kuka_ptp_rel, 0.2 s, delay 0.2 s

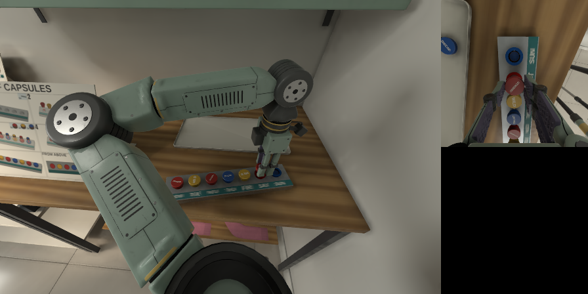R joints -56 111 66 127 59 95 -1, 549 -86 877, 1 0 -100, -97 -24 0, 35. Torso joints 514. Base. Head 6 45. Camera 237 9 1247, 71 8 -70, 11 -99 0

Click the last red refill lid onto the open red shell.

PTP_REL {A1 -0.04, A2 -0.46, A3 1.04, A4 0.80, A5 0.97, A6 -0.79, A7 -0.23}
GRIP(0.0)
